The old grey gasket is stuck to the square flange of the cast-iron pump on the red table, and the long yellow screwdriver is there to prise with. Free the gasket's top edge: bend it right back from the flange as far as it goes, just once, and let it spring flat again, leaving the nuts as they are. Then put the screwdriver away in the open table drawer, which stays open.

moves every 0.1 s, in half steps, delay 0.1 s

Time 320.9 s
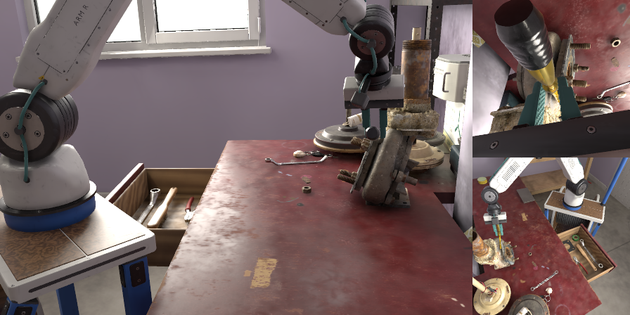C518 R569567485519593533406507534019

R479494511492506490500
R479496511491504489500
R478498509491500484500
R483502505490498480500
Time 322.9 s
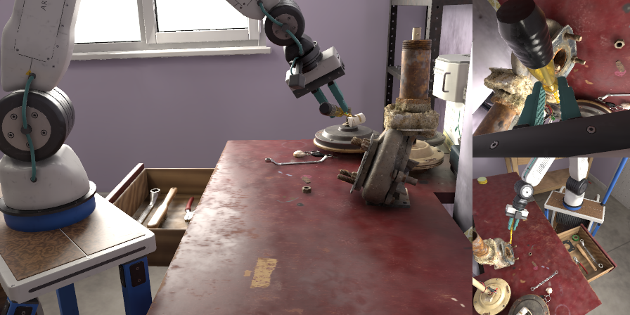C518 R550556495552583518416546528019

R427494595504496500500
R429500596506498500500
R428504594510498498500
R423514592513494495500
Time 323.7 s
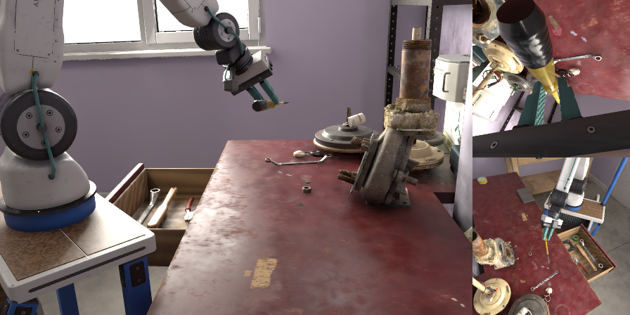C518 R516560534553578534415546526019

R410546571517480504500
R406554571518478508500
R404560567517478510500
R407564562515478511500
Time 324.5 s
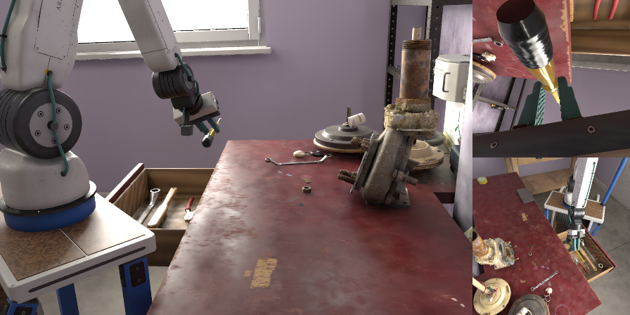C518 R479582561533571562406533511019

R421594519504486520500
R429600507500490522500
R437606494496492521500
R449610476491496519500
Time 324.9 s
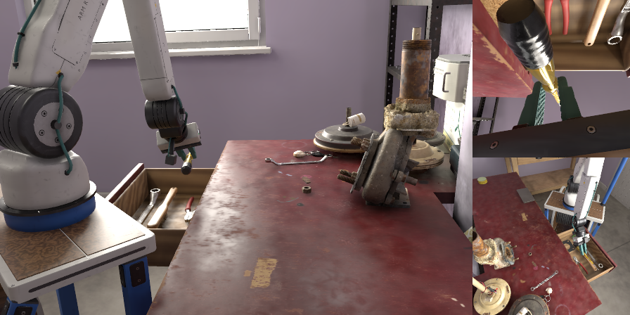C518 R460602567514572568402519501019

R463612457486500519500
R476602447486504514500
R486590445487506512500
R493570451490504506500
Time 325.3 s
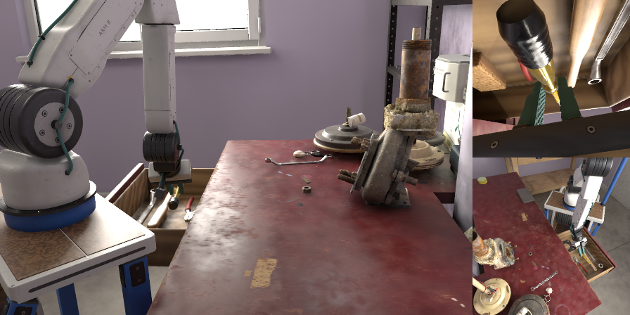C518 R449628559502578562400503499019

R500548463494502502500
R500530474
R499520483
R499514487
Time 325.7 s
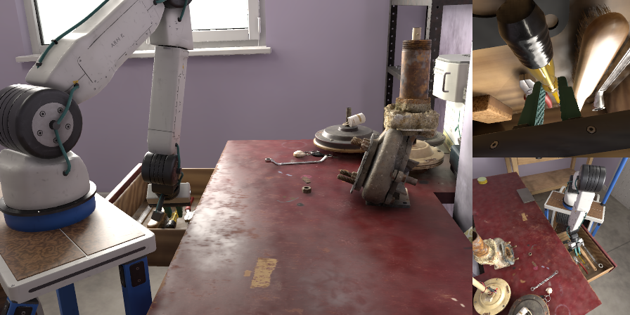C518 R449640551500581558400500501019

R500512489
R501508493
hold
hold
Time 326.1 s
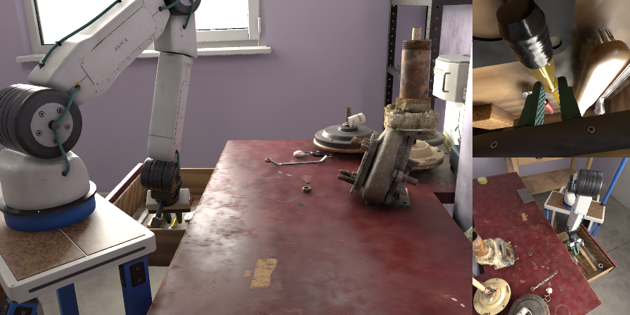C518 R448643548500581558400500501019

R500500500500500500511
hold
hold
hold
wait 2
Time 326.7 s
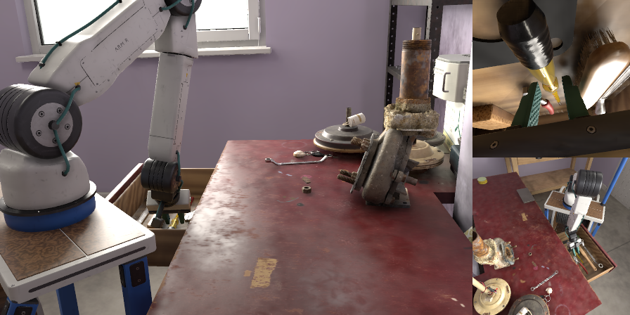C518 R449643548501581558400500501030

hold
R499486509
R501466523
R502442536
R503418544500500500540
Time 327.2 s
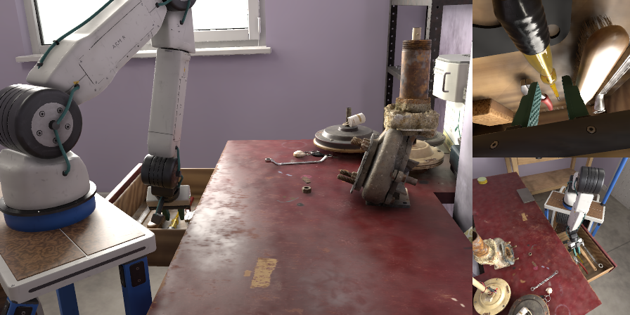C518 R449641549500581558400500501030

R504402542500500500540
R506396536500500500540
R510394529500500500540
R510392520500500500540
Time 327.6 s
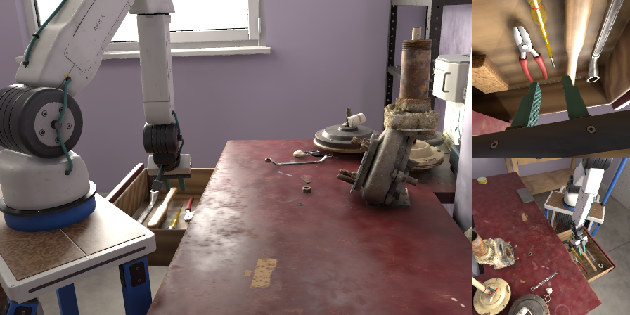C518 R450619559501581558400500501042

R510402513500500500540
R509422507
R507450501
R503480501
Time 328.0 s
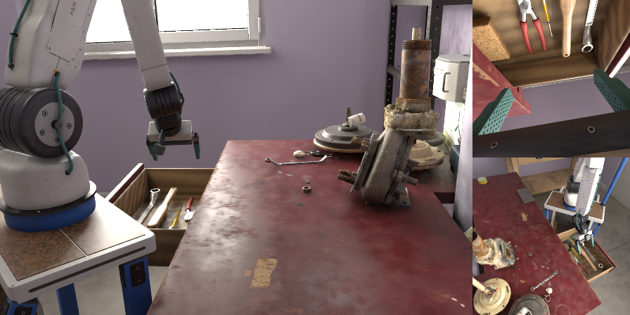C518 R452598562501581558400500501110

hold
hold
hold
hold
hold
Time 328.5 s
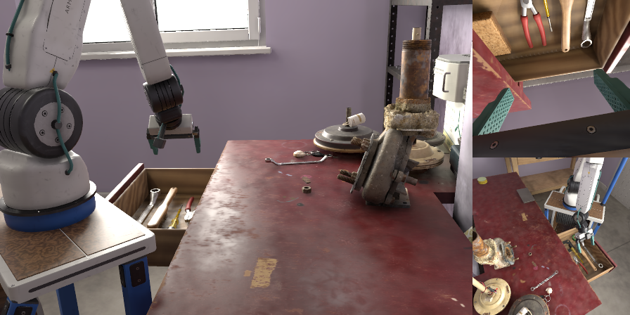C518 R452596563501581558400500501110

R499502498
hold
hold
hold
hold
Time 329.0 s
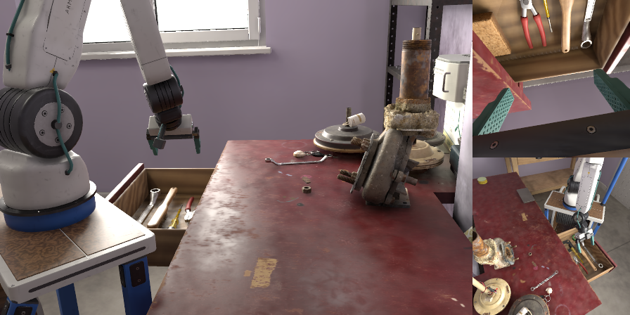C518 R452596562501581558400500501110

hold
hold
hold
hold
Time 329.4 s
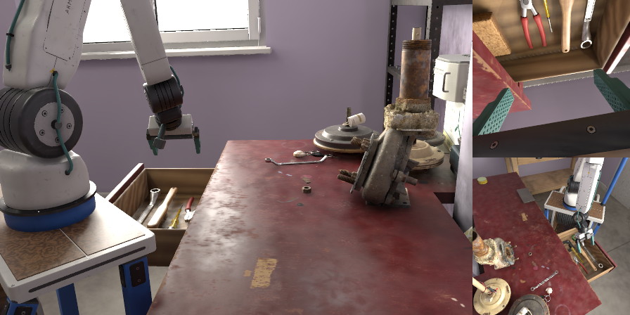C518 R452596562501581558400500501110

hold
hold
hold
hold
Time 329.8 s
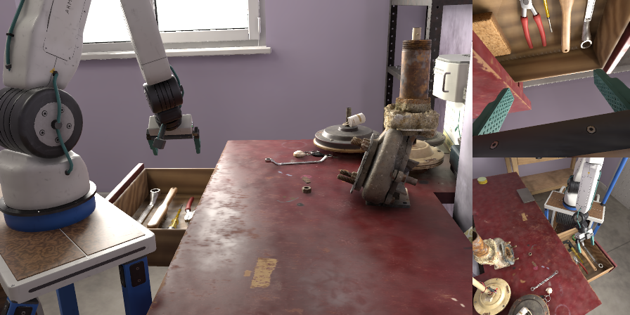C518 R452596562501581558400500501110

done
